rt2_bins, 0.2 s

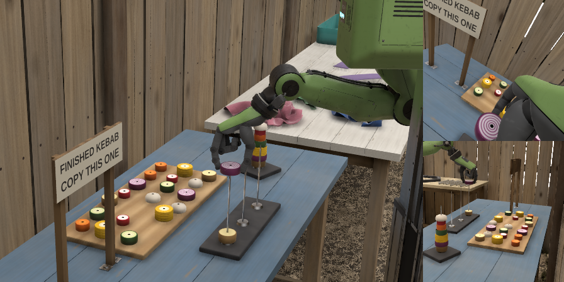R 312 -164 206, 7 20 -98, 95 -31 0, 26, tips 15 18 124, 15 74 125, 6 45 63, -10 44 55. Base. Camera 485 1280 802, -8 -93 -35, -100 8 3

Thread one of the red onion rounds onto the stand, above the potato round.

0 128 128 127 128 128 128 227 128 128 128 128 128 128 128 128 128 128 128 128 128 128 128
